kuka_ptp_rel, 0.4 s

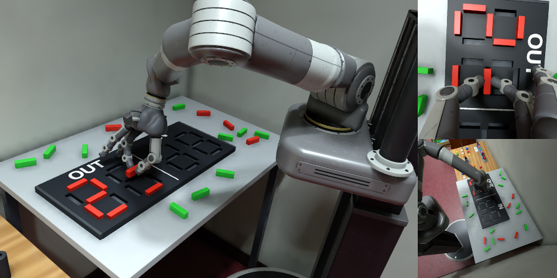R joints -56 69 -68 122 72 88 -73, 536 93 860, 12 32 -94, 94 -33 1, 10, tips 0 -18 175, 30 98 175, 0 16 177, -30 94 176. Torso joints 795. Camera 154 883 1439, 20 -86 -48, -95 -28 11

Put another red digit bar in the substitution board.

PTP_REL {A1 -0.23, A2 0.46, A3 0.22, A4 -0.56, A5 0.52, A6 -0.33, A7 0.85}
GRIP(0.0)
